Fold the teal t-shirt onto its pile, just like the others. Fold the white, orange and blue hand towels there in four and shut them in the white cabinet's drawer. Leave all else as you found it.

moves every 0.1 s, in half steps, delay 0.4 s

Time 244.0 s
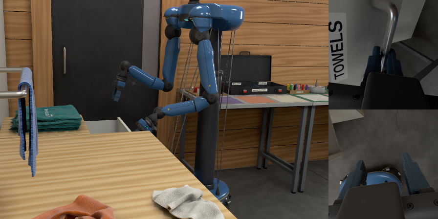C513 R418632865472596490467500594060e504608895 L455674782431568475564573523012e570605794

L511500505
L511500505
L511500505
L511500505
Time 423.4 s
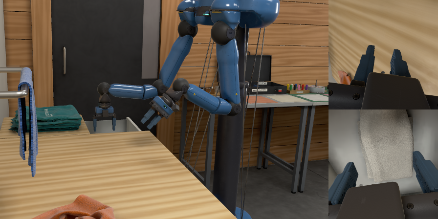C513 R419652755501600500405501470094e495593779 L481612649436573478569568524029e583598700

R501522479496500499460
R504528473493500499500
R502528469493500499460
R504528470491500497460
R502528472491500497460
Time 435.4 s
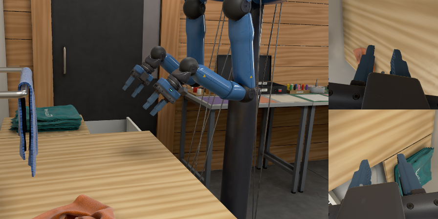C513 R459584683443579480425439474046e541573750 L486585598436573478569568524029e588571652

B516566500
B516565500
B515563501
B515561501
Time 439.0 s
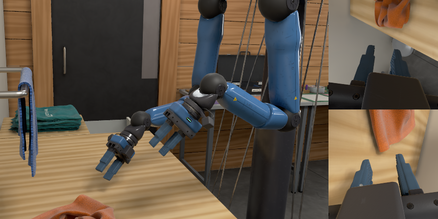C513 R451629538452564440460423450042e536572627 L497585494436573477569568524029e599571545

hold
R501498501
hold
R499500499
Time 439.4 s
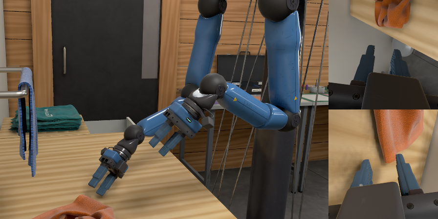C513 R448637534452564440460423450042e529571621 L497585494436573477569568524029e599571545

R494502492
R488502483
R484502476499498501500
R483502475
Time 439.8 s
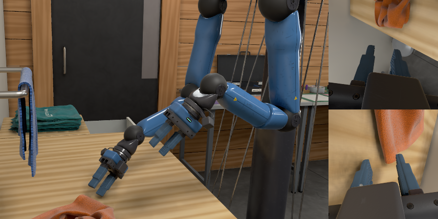C513 R448637534452564440460423450042e529570621 L497585494436573477569568524029e599571545

R480500475
R481500476
R484500479
R486498483
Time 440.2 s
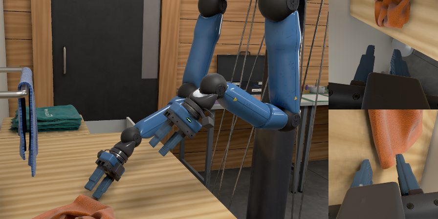C513 R445638529452563439461423450042e525569616 L497585494436573477569568524029e599571545

R491498489
hold
hold
hold
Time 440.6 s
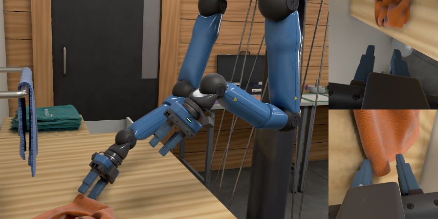C513 R441638524452563439461423450042e520566611 L497585494436573477569568524029e599571545

R500500503501502501492
R500500503503502500484
R503502503
R503504503500500500476
R504506504
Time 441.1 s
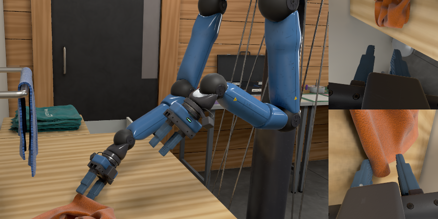C513 R441638524452563439461423450042e520566610 L497585494436573477569568524029e599571545

R503506506500500500490
R503506506500500500493
R504506504500500500493
R504506504500500500493
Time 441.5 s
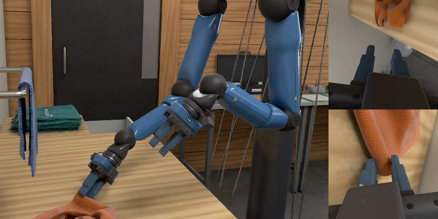C513 R441638524452564440460423450018e520566611 L497585494436573477569568524029e599571545

R503506503500500500493
hold
R501502501
R501500501500500500493
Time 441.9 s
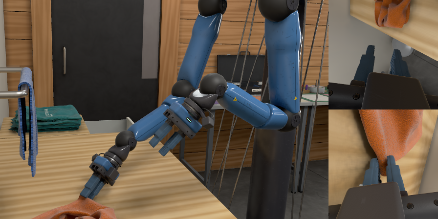C513 R442640525452564440460423450015e520566611 L497585494436573477569568524029e599571545

R501500501500500500493
R500500500500500500493
hold
hold
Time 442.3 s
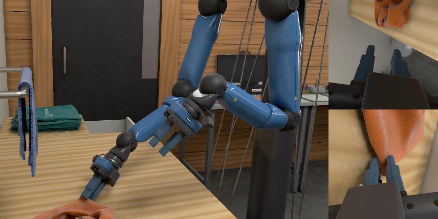C513 R442641526452564440460423450013e520566611 L497585494436573477569568524029e599571545

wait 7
R501486501500502500500
R503470506
R503460508
R503450511499502501500
R503438514500504500500
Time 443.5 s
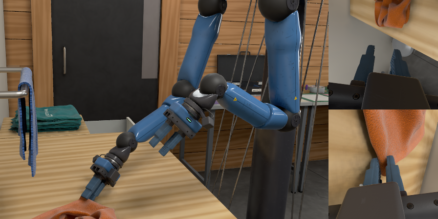C513 R442641526452564440460423450013e520566611 L497585494436573477569568524029e599571545

R504430515499504499500
R503424517
R503422520499504501500
R500420523499506501500
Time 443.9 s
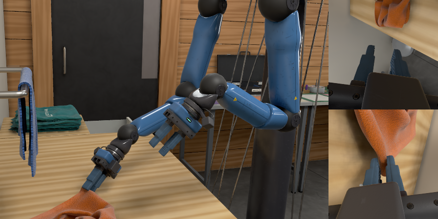C513 R443632527451564441460423450013e525569616 L497585494436573477569568524029e599571545

R499420527499508501500
R496422530499510501500
R493424533497510503500
R493422535497510503500
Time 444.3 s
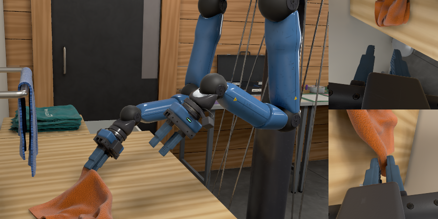C513 R444614532449563442458423452013e531571623 L497585494436573477569568524029e599571545

R493422535497510503500
R493424535497510503500
R493424535497510503500
R492424537497510503500
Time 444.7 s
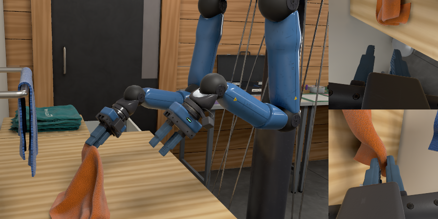C513 R443596539444562445456421457013e534572626 L497585494436573477569568524029e599571545

R491424538497510503500
R488426541499510504500
R485430547499512504500
R484434551497514506500
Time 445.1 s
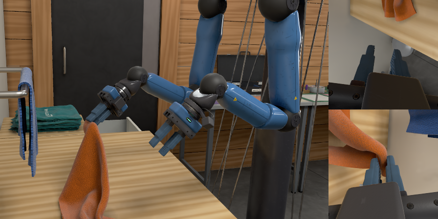C513 R442581546439560448454420461013e534572627 L497585494436573477569568524029e599571545

R481436554496514507500
R480436555496514507500
R480436558497514506500
R480438558497514506500
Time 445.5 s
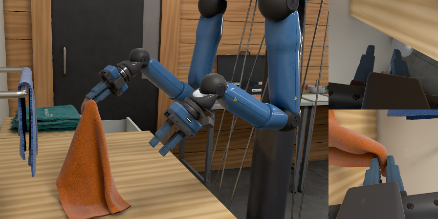C513 R439565556433557452454418466013e532572626 L497585494436573477569568524029e599571545

R481440557497516506500
R481442554497514506500
R484446551497512506500
R485452547497512506500
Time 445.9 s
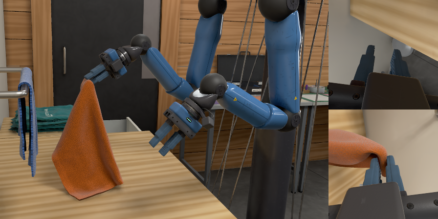C513 R435550569426553458454415474013e529571626 L497585494436573477569568524029e599571545

R488458538497510506500
R489466528499508504500
R492476523499506501500
R496486513499504501500
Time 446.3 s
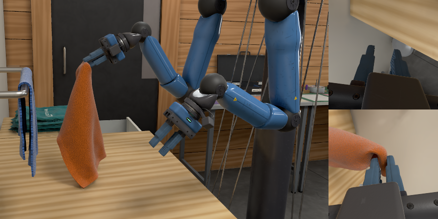C513 R430536582419548466456412481013e522570625 L497585494436573477569568524029e599571545

hold
hold
hold
hold
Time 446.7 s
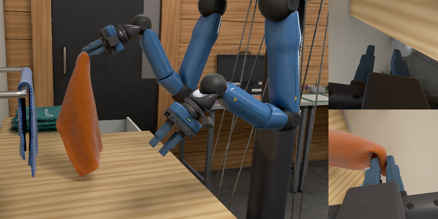C513 R428530588416545470457411485013e519569625 L497585494436573477569568524029e599571545

hold
hold
hold
hold
